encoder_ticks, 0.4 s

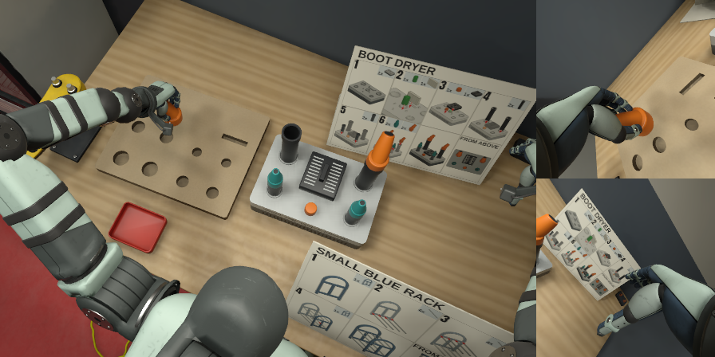R joints 162 17 -10 89 -7 -37 -25, 563 -317 374, 0 0 -100, 98 22 0, 81, tips 13 -10 103, 18 89 104, 3 90 105, -11 90 102. L joints 160 43 -13 115 11 3 -37, 481 395 174, 1 -3 -100, -100 -9 -1, 27, tips 13 -20 104, 18 -58 105, 3 -62 106, -11 -60 102. Torso joints 713. Base. Camera 106 -39 1124, 32 15 -94, 44 -90 1
3888,2239,1939,3062,1969,1632,1760,81,13,-10,103,18,89,104,3,90,105,-11,90,102,3871,2532,1904,3362,2172,2081,1622,27,13,-20,104,18,-58,105,3,-62,106,-11,-60,102,713,0,0,2048

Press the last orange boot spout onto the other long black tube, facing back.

3888,2239,1939,3062,1969,1632,1760,81,13,-10,103,18,89,104,3,90,105,-11,90,102,3879,2502,1955,3345,2120,1954,1522,12,13,-36,100,17,-52,104,4,-53,103,-10,-58,102,713,0,0,2048
